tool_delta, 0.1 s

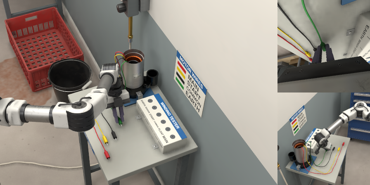R -49 1510 1223, 16 90 -41, 94 0 35, 14. Camera 1547, 2 74 67, 100 -2 0

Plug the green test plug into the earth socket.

R489508475496512510486
